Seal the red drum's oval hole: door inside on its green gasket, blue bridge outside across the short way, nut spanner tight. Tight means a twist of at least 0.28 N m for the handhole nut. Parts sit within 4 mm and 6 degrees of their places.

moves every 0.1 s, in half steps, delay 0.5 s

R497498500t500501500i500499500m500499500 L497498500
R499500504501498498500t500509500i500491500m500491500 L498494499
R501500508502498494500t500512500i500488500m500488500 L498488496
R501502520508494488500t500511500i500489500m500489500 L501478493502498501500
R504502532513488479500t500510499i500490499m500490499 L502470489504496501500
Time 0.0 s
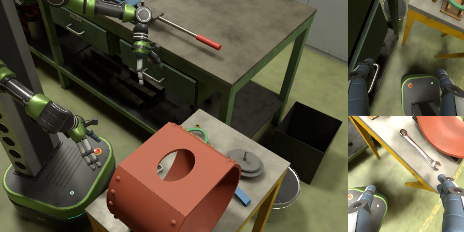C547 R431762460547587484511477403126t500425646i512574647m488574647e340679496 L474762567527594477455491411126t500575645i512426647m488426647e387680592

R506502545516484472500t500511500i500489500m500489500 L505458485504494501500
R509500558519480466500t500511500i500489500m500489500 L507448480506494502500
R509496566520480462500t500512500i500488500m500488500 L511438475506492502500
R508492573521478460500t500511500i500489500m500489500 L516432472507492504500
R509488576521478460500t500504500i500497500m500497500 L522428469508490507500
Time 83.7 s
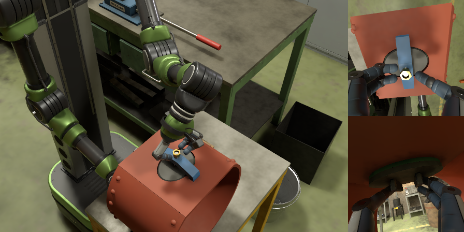C547 R501720411561442446443516419043t500473643i512534646m488532647e395716475 L501699409500600500421500439046t500533633i512470634m488470634e488682493

Lt500511500i500489500m500490500
Lt500504500i500495500m500495500
Li500497499
L498496506
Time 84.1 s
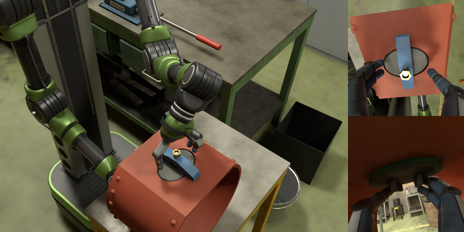C547 R501720411561442446443516419043t500473643i512534646m488532647e395716475 L501699409500600500421500439108t500563646i512438647m488438647e488682493

L498494506
L498492506500498500500
L499490507500494500500
L502486510500490500500
L504482514499486502500
L505482515499482502500
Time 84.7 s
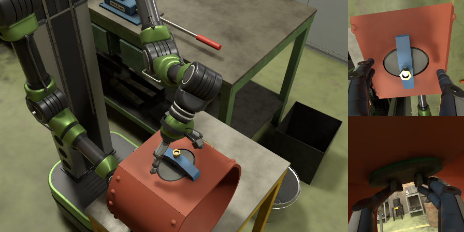C547 R501720411561442446443516419043t500473643i512534646m488532647e395716475 L501699409500600500421500439126t500575646i512426646m488426647e488682493

L508482518499480502500
L511486520500476500500
L515490526500472500500
L516494530500470500500
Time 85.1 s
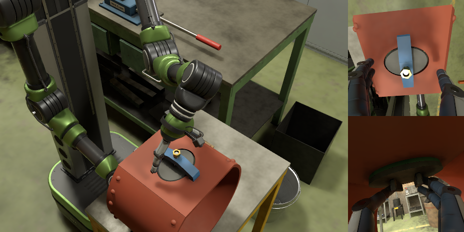C547 R500720411561442446443516419043t500473643i512534646m488532647e395716475 L502697409500600500424500436126t500575646i512426646m488426647e488682493

L519498533500470500500
L519498533500470500500
L519498533500470500500
L518500531500470500500
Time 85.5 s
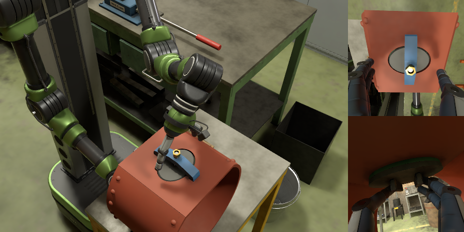C547 R500720411561442446443516419043t500473643i512534646m488532647e395716475 L503695412500600500433500426126t500575646i512426646m488426647e489684495

L515500529500474500500
L512502523500480500500
L507504517500488500500
hold
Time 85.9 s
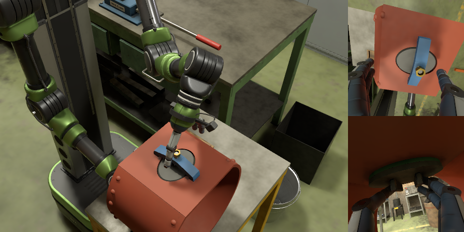C547 R500720411561442446443516419043t500473643i512534646m488532647e395716475 L507695416499600500446499416126t500575646i512426646m488426647e489687499

L499502507
hold
L498498506
hold
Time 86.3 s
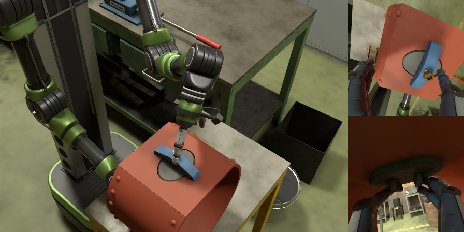C547 R500720411561442446443516419043t500473643i512534646m488532647e395716475 L509696419499600500457499410126t500575646i512426646m488426647e489690501

hold
R500486503497502500500 L486496522500500497500
L475494539
R502486504497504500500 L472494545
R502486504498506499500 L481496544
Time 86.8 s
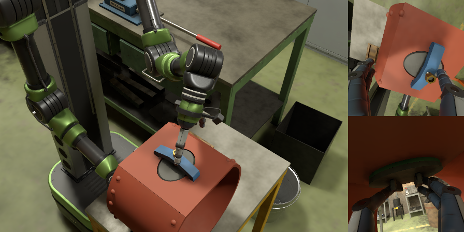C547 R500720411561442446443516419043t500473643i512534646m488532647e395716475 L509697420499600500458500409126t500575646i512426646m488426647e489690502

L494498540
R502486504497506500500 L507498535t500494503
R500486503497506500500 L516498530t500493503
L523498522t500492503
R500484503 L527498515t500493503
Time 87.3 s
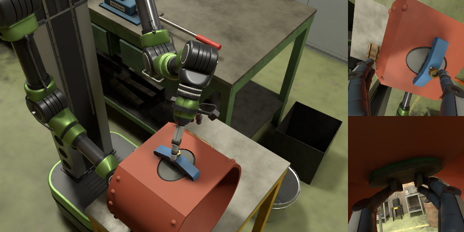C547 R501720411560442445442516420043t500473643i512534646m488532647e395716475 L506696424500600500458500409126t500579644i512426646m488426647e487694505

R500484503497502497500 L530498508t500495502
L533496499
L530498489
L518498482t500502499
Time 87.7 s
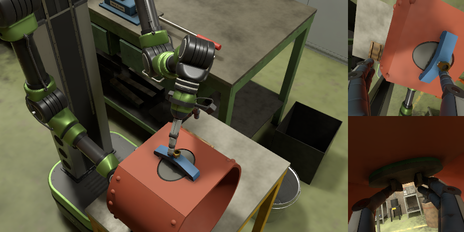C547 R501720411559442443439516422043t500473643i512534647m488532647e395716475 L506696429500600500457500410126t500577645i512426646m488426647e487695507

R499486504497500500500 L507496480t500503499
L499496480t500505498
L491496479t500506498
L482496482t500508497
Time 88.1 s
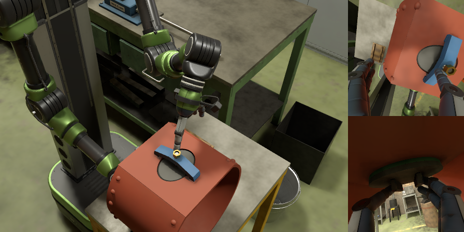C547 R501720410558442442439516423043t500473643i512534647m488532647e395716475 L511696429500600500457500410126t500571647i512426646m488426647e490694507

L475496486t500507497
L468496494t500507497
L466496503
L468496512t500504498
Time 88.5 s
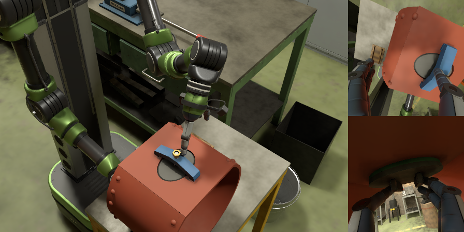C547 R501720411557442442438516423043t500473643i512534647m488532647e395716475 L513696426500600500459500409126t500570648i512426646m488426647e490692504

L472498521
L482498527t500498501
L490498531t500496502
L500498531t500495503
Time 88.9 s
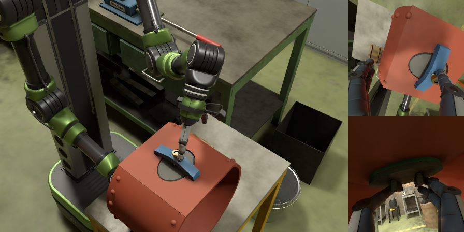C547 R500720411557442442438516423043t500473643i512534647m488532647e395716476 L510696423500600500460500409126t500577645i512426646m488426647e488692503

L507498532t500493503
L514498530t500491504
L520498525t500490504
L528498516t500490504
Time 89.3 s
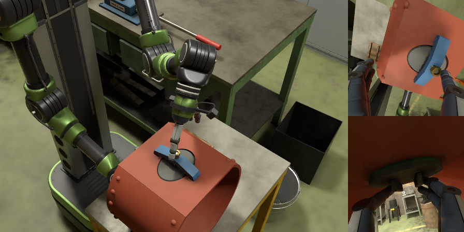C547 R500720411557442442438516423043t500473643i512534647m488532647e395716476 L506696424500600500459500409126t500581643i512426646m488426647e487693504

L530496508t500492503
L534496497t500491504
L535496490
L527498481
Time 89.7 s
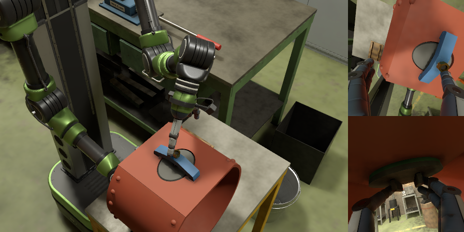C547 R501720411558442442438515423043t500473643i512534647m488532647e395716475 L506696429500600500458500409126t500579644i512426646m488426647e487695507

L511498478t500503499
L497496479t500505498
L490496481t500506498
L482496482t500507497
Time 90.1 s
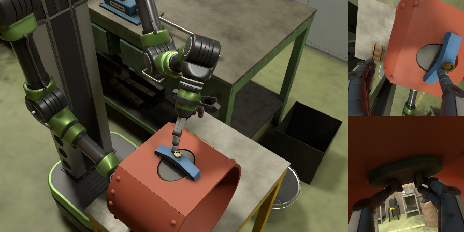C547 R501720411558442442438515423043t500473643i512534647m488532647e395716475 L510696430500600500455500410126t500570647i512426646m488426647e490694507

L475496486t500508497
L470496492t500508496
L466496503
L468496512t500504498
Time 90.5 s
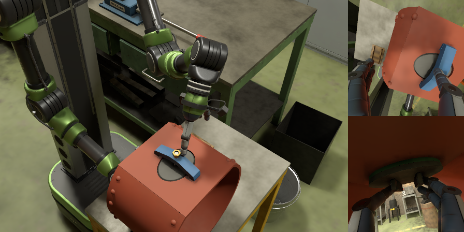C547 R501720411557442442438516423043t500473643i512535647m488532647e395716475 L513696426500600500458500409126t500569648i512426646m488426647e490692504

L472498521
L482498527t500498501
L490498531t500497502
L498498530t500495502
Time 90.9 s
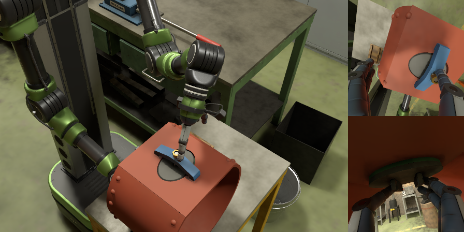C547 R500720411557442442438516423043t500473643i512535647m488532647e395716476 L510696422500600500460500409126t500577645i512426646m488426647e488692503

L505498531t500494503
L515498529t500492504
L523498525t500491504
L528498516t500490504
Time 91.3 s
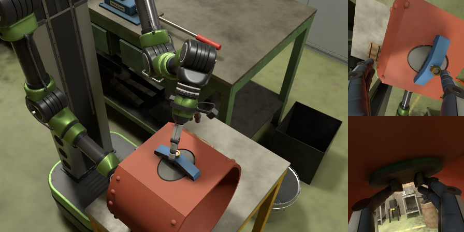C547 R500720411557442442438516423043t500473643i512534647m488532647e395716475 L506696425500600500459500409126t500581643i512426646m488426647e487694505

L530496508t500491504
L531496498t500492503
L532496491
L521500481t500499500
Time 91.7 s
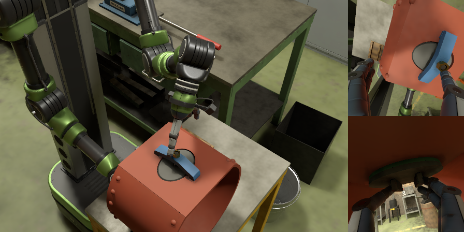C547 R501720411558442442438515423043t500473643i512534647m488532647e395716475 L506696429500600500457500410126t500581643i512426646m488426647e487695507

L510498479t500504498
L498496477t500506498
L491496479t500506498
L482496482t500508497
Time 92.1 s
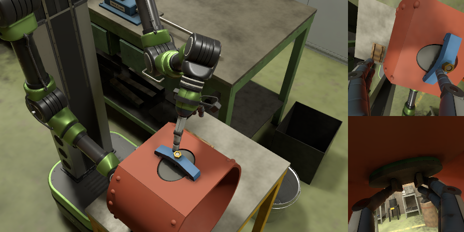C547 R501720411558442442438516423043t500473643i512535646m488532647e395716475 L511696429500600500456500410126t500570648i512426646m488426647e490694507

L475496486t500507497
L468496494t500507497
L466496503t500506497
L468496512
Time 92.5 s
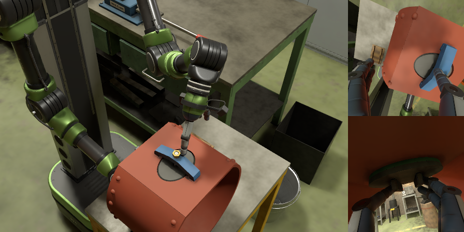C547 R501720411557442442438516423043t500473643i512535647m488532647e395716475 L513696426500600500459500409126t500570647i512426646m488426647e490692504

L475498520
L482498527t500498501
L490498531t500497502
L497496531
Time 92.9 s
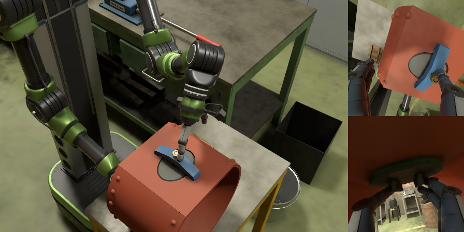C547 R500720411557442442438516423043t500473643i512535647m488532647e395716476 L510696422500600500459500409126t500577644i512426646m488426647e488692503

L505498531t500494503
L515498529t500493504
L522498524t500491504
L528498516t500490505
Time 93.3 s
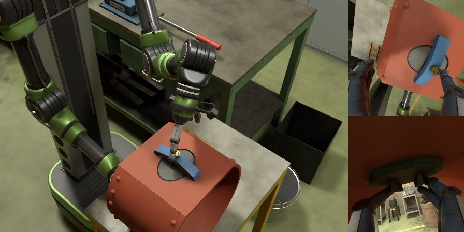C547 R500720411557442442438516423043t500473643i512535647m488532647e395716475 L506696425500600500459500409126t500580643i512426646m488426647e487694505

L532498509t500490504
L533498499t500492503
L532498488
L521498481t500499500
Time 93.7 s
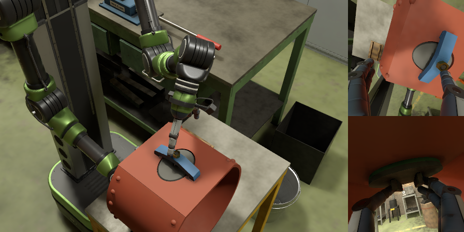C547 R501720411558442442438515423043t500473643i512534647m488532647e395716475 L506696429500600500457500409126t500581643i512426646m488426647e487695507

L508496478t500504498
L499494480t500505498
L491496479t500507498
L482496482t500508497
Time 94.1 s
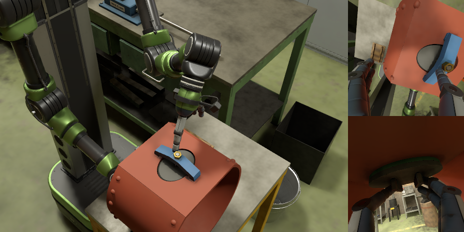C547 R501720411558442442438516423043t500473643i512535646m488532647e395716475 L511696430500600500457500410126t500570648i512426646m488426647e490694507

L475498486t500508497
L468496494t500507497
L467496501t500507497
Lt500503498
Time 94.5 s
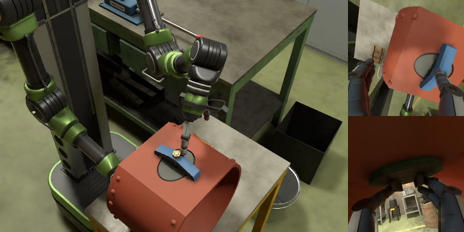C547 R501720411557442442438516423043t500473643i512535647m488532647e395716475 L513696426500600500458500409125t500569648i512426646m488426647e490692505

L486498507t500500499
Lt500498500
Lt500498501
Lt500497501
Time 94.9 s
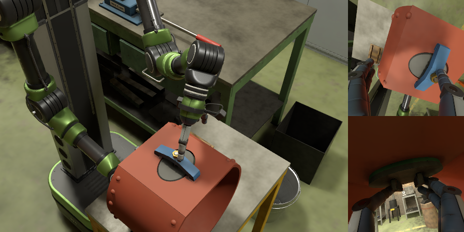C547 R500720411557442442438516423043t500473643i512535647m488532647e395716476 L510696423500600500459500409126t500578645i512426646m488426647e488692503

Lt500496502
L495496509
L487496515t500496502
L483498523t500495502
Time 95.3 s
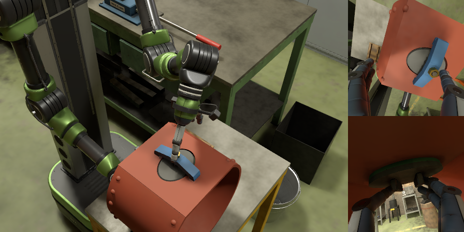C547 R500720411557442442438516423043t500473643i512535647m488532647e395716475 L508696423500600500459500409126t500579644i512426646m488426647e488692503

L485498529t500495503
L494498532t500494503
L501498533
L511498530t500493503
L519498527t500492503
L526498519
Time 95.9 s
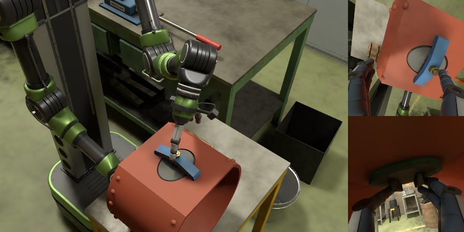C547 R500720411557442442438516423043t500473643i512535647m488532647e395716475 L506696424500600500458500409126t500578644i512426646m488426647e487693504

L528496511t500494502
L531496500
R500484503 L531496492t500498501
L523498486t500502500
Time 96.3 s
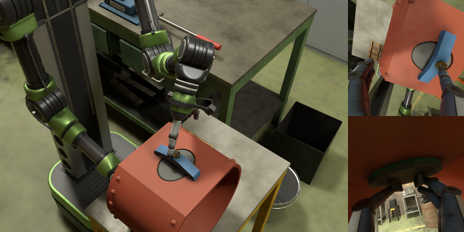C547 R501720411558442442438516423043t500473643i512535647m488532647e395716475 L506696428500600500458500409126t500577645i512426646m488426647e487695507

L512496484t500504499
L501496480t500505498
L495496478t500507497
L486496477t500509496
